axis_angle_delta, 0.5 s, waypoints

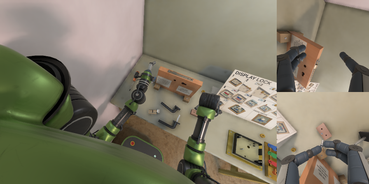R 521 -215 118, 9 -6 -99, -86 49 -11, 6, tips 0 -11 129, 12 9 131, -12 13 131. L 569 161 230, 91 -4 -42, 42 24 87, 90, tips 0 54 146, 12 -53 147, -12 -52 147. Base. Camera 90 30 825, 43 22 -88, 46 -89 0

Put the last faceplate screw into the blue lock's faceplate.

right position: 9.0 10.7 12.3; rotation: 0.10 -0.99 0.12 12.6; gripper: 0.5; thumb: 0.0 0.0 0.1; index: 0.0 -0.1 0.0; middle: 0.0 0.0 0.0
left position: 0.0 0.0 0.0; gripper: 9.0; thumb: 0.0 0.0 0.0; index: 0.0 0.0 0.0; middle: 0.0 -0.1 0.0
base: 0.0 0.0 0.0
